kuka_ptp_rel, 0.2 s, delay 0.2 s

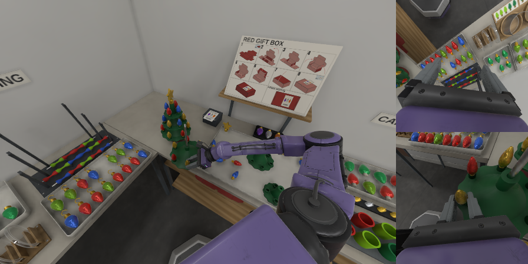R joints 70 75 78 118 -69 -20 141, 465 -168 90, 38 69 -61, 88 -47 1, 28. L joints 168 44 16 89 -10 -110 34, 475 401 424, 0 0 -100, 21 98 0, 94. Torso joints 752. Base. Head -28 46. Camera 121 -37 709, 61 -33 -72, -47 -88 0

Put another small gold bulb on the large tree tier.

R: PTP_REL {A1 -0.06, A2 0.01, A3 0.02, A4 -0.01, A5 0.13, A6 0.06, A7 -0.14}
R: GRIP(39.9)
